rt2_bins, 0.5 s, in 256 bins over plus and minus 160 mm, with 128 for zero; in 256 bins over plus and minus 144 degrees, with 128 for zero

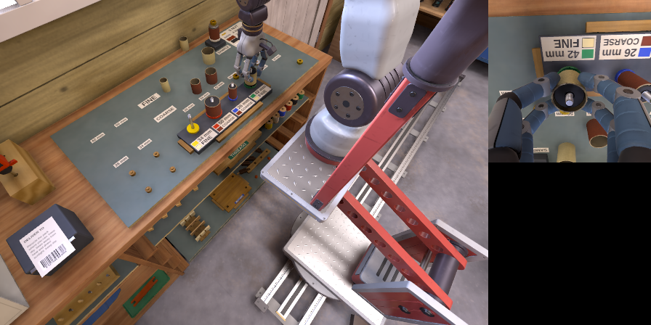R 643 -51 908, 0 0 -100, 1 100 0, 21, tips 19 -18 146, 18 18 145, -18 19 145, -18 -19 145. Base. Camera 228 465 1444, 32 -38 -87, -75 -66 1

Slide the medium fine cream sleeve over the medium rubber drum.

0 128 128 126 128 128 128 247 128 137 122 128 117 121 128 117 121 128 139 120 128 128 128
